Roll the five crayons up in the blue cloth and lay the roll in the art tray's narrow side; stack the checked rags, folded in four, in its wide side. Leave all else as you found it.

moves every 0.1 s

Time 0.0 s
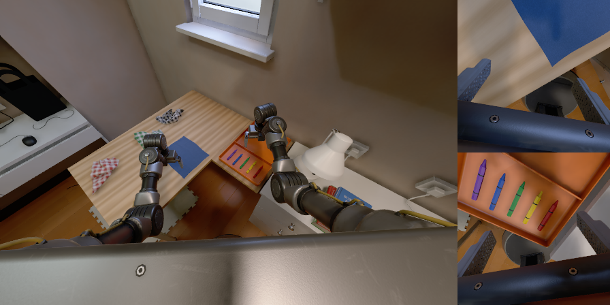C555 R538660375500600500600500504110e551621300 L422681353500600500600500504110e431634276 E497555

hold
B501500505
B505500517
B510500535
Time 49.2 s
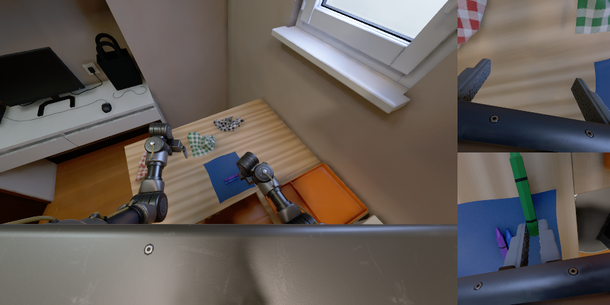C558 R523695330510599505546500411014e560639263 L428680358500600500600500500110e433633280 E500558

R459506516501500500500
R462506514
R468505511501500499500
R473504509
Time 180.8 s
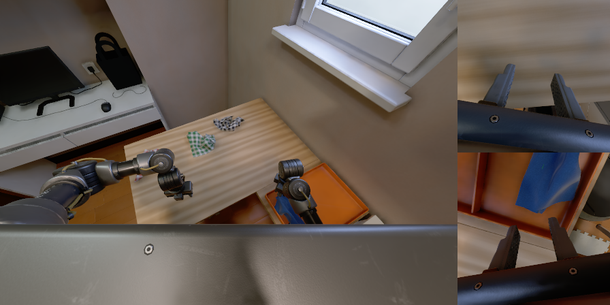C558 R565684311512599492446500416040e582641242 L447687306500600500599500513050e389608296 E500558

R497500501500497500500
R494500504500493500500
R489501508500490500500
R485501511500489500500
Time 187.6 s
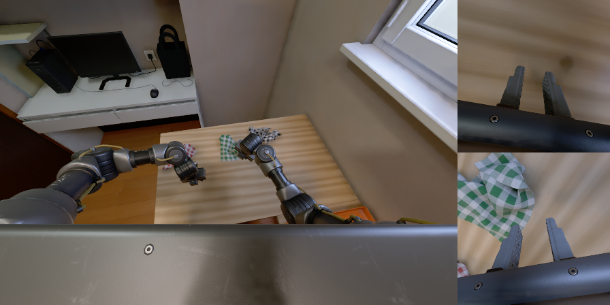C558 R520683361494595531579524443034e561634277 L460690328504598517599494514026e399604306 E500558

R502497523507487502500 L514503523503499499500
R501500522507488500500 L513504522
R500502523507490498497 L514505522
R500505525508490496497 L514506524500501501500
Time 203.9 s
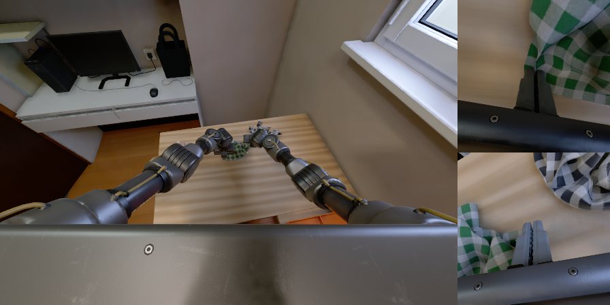C558 R532692395489582556599513502002e571621298 L494702369500600505600500505002e461606309 E500558

hold
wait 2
R500495496501498499500 L500492500504500500500e483511497
R500490491501497498500 L499483498507500500500
R500484485502496497500 L498473493510500500500
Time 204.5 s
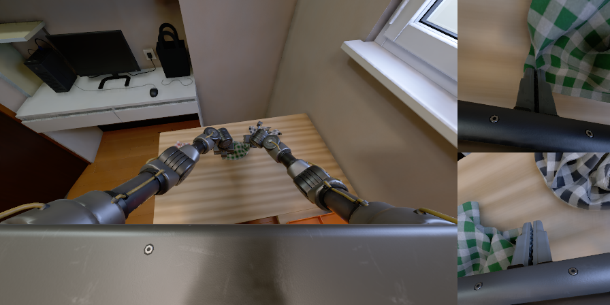C558 R532690393488582557599511504002e573623296 L493698368499599510600500505002e455611307 E500558

R499479482502496497500 L498465491511500500500
R501477480503497497500 L497463491513500501500
R501476482504498497500 L497465492513500501500
R501475483504498497500 L498467492512500501500
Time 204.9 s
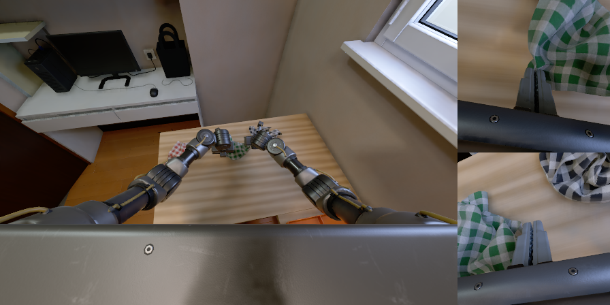C558 R532681386489580560599507509002e581626290 L493684366499596527600500505002e443622297 E500558

R501472484504499497500 L498467493512499501500
R500471483504499497500 L497466492513499501500
R500469482504499498500 L497465491513499501500
R501469483504499497500 L496465491512499501500
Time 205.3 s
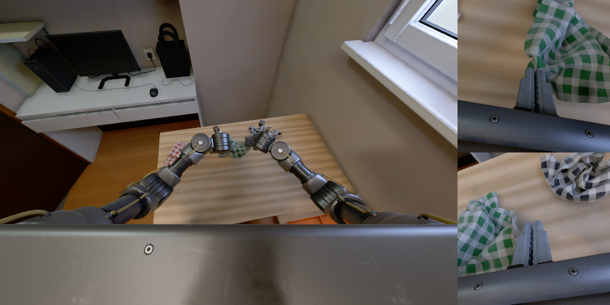C558 R533669379491577564599502511002e587628284 L491671362497590543600500506002e436627291 E500558

R501468484504499497500 L497465491512499501500
R502468484504499499500e515498495 L497465491511500501500
R502465483504499500500e514499494 L497463491510500501500
R503461482505500500500e510501492 L497458489510500501500
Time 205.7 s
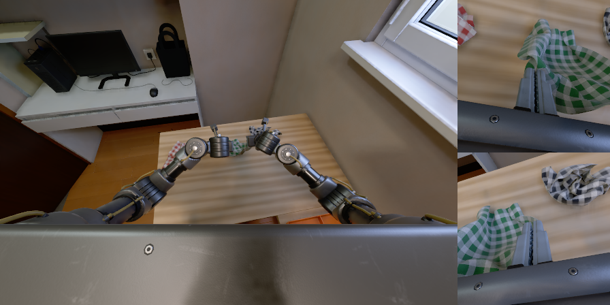C558 R533655372492573568599500512002e593627282 L490656358496582557600500507002e430628289 E500558

R502458481505500500500e503504490 L497456488510500501500
R502458481504500501500e498506490 L496456488510500501500e502502496
R502459483504500501500e492507490 L497458489510500501500e503501498
R502463485504501500500e489508490 L497463490509500501500e502500501
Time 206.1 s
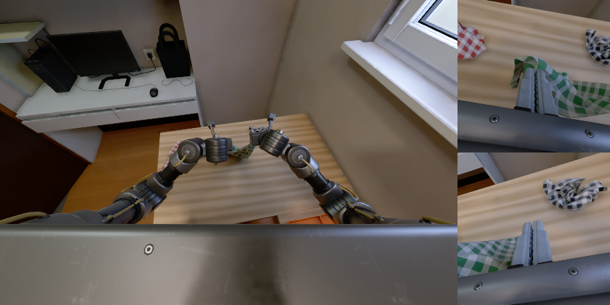C558 R534640365491569572599500512002e593630278 L489640354496574567600500507002e431629288 E500558

R501469487504500500500e489507492 L498468491509499501500e501499503
R501476491503500500500e496502497 L498476494508499501500e499497505
R501483494503500500500e501499500 L499483496506500501500e497496506
R501492497e503498502 L499492499503500500500
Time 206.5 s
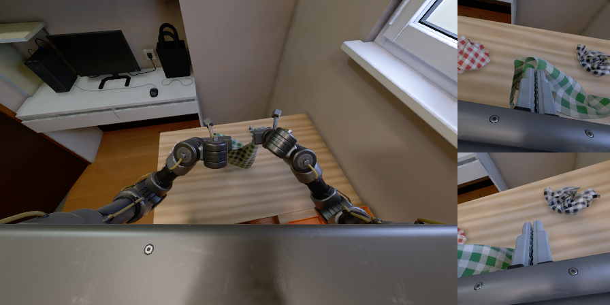C558 R535629360491565575599500512002e590632275 L488628351494566575600500507002e430628289 E500558

Re503499502 L500497500
hold
hold
hold
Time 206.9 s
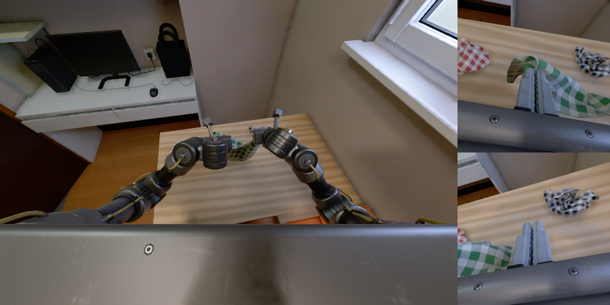C558 R535627360491564576599499512002e590631275 L488627351495565576600500507002e430628289 E500558

hold
hold
hold
hold
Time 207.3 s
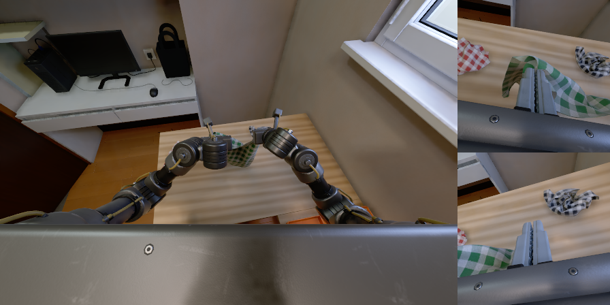C558 R535627360491564576599499512002e590631276 L488627351495565576600500507002e430628290 E500558

hold
hold
hold
hold
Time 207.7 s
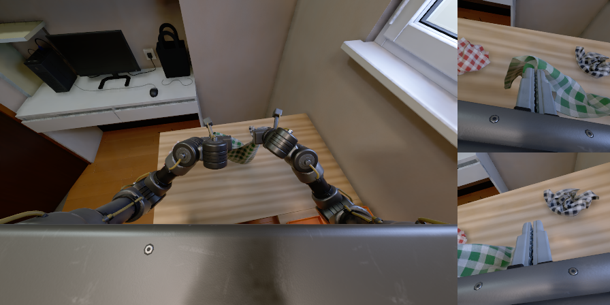C558 R535627360491564576599499512002e590631276 L488627351495565576600500507002e430628290 E500558

hold
hold
hold
hold
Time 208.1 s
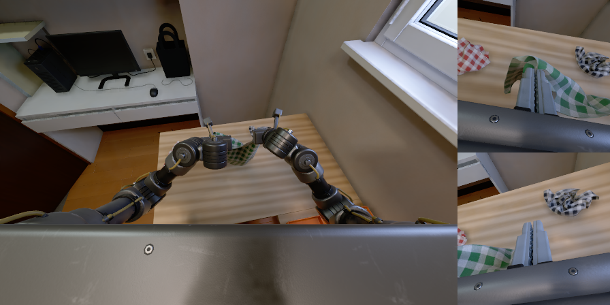C558 R535627360491564576599499512002e590631275 L488627351495565576600500507002e430628290 E500558

hold
hold
hold
hold
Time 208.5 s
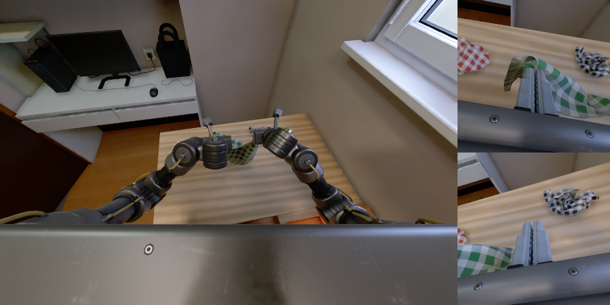C558 R535627360491564576599499512002e590631275 L488627351495565576600500507002e430628290 E500558

hold
hold
hold
hold
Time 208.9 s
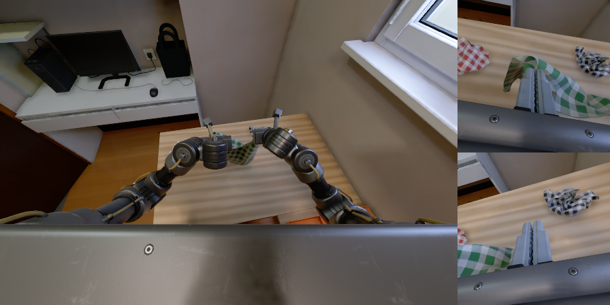C558 R535627360491564576599499512002e590631275 L488627351495565576600500507002e430628290 E500558

hold
hold
hold
hold
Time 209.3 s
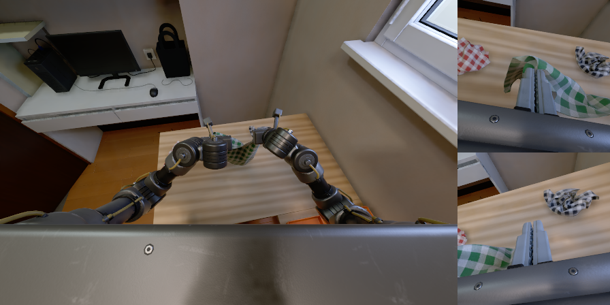C558 R535627360491564576599499512002e590631275 L488627351495565576600500507002e430628290 E500558

hold
hold
hold
hold
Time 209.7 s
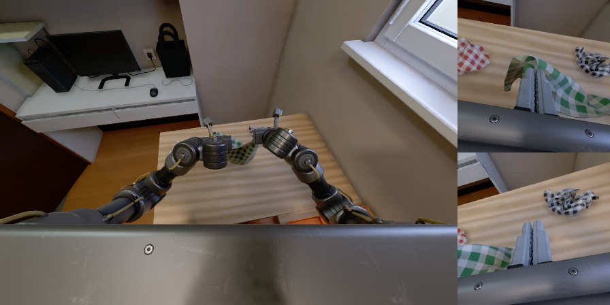C558 R535627360491564576599499512002e590631275 L488627351495565576600500507002e430628290 E500558

hold
hold
hold
hold
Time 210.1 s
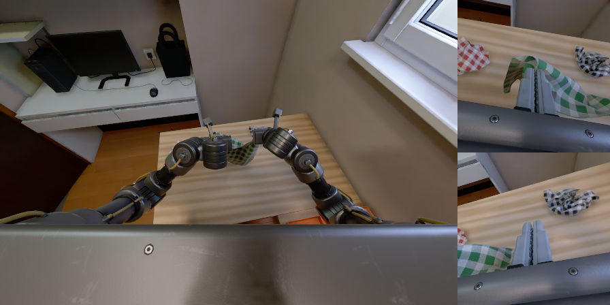C558 R535627360491564576599499512002e590631275 L488627351495565576600500507002e430628290 E500558

hold
hold
hold
hold
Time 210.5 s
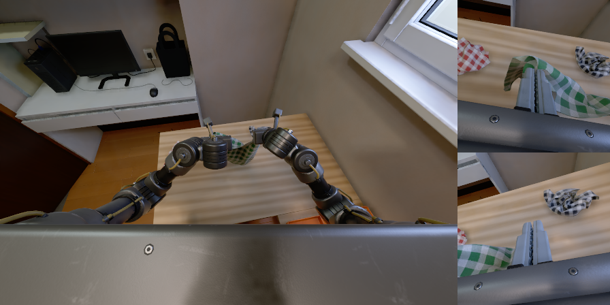C558 R535627360491564576599499512002e590631275 L488627351495565576600500507002e430628290 E500558

R504499502 L495500499
R508498505 L490500498
R509498506 L488500497
R509497505 L488499497
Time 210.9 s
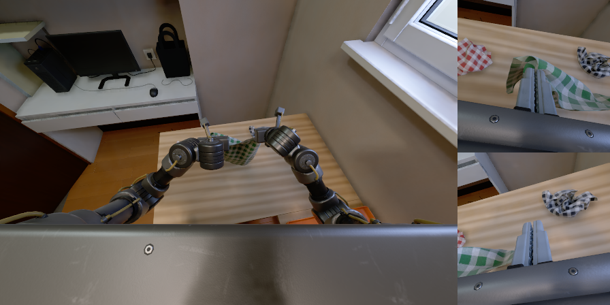C558 R537627361491564576599499512002e586634272 L485627350495565576600500507002e428629288 E500558

R507498503
hold
L500500500500500501500
hold
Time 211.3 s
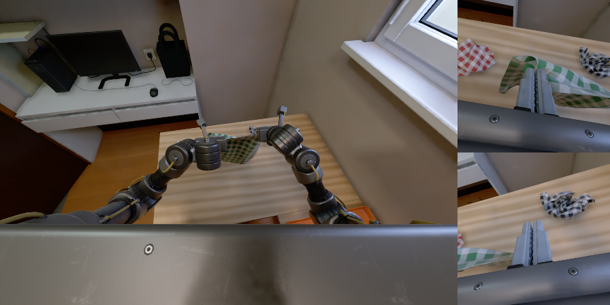C558 R539626362491564576599499512002e584635271 L483627350494565576600500507002e426629287 E500558

L500500500
hold
hold
hold
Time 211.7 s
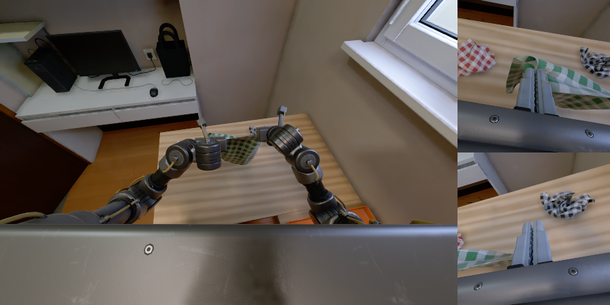C558 R539626362491564576599499512002e584635271 L483627350494565576600500507002e427629287 E500558

hold
hold
hold
hold
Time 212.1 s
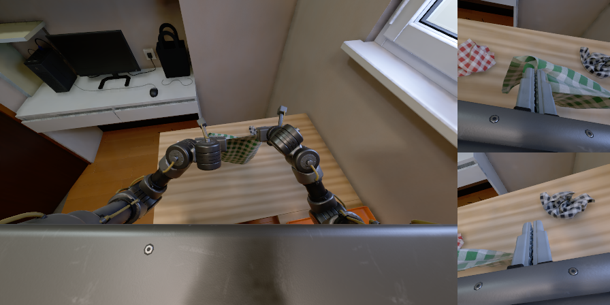C558 R539626362491564576599499512002e584635271 L483627350494565576600500507002e426629287 E500558

hold
hold
hold
hold
